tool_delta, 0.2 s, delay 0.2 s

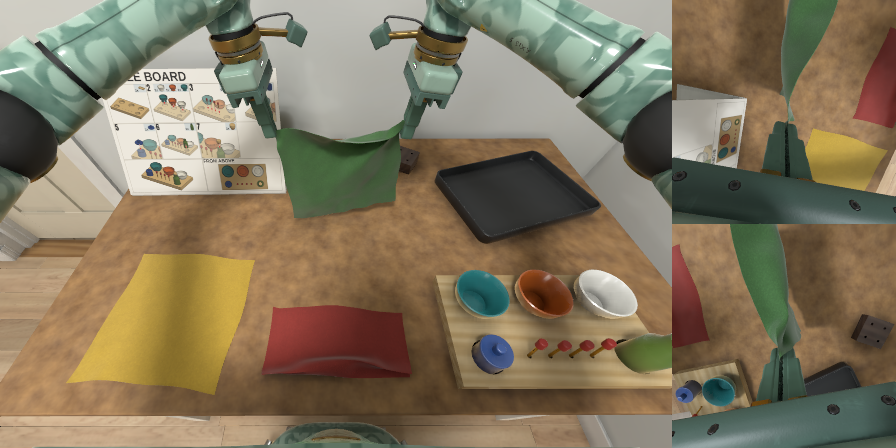R 129 284 441, -13 99 -1, -1 0 100, 2. L -119 281 439, 14 99 0, 0 0 -100, 2. Base. Head 0 52. Camera 543, 0 78 62, 100 0 0

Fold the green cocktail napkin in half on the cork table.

R496473528500501499502 L496526527500500500502 B500500500
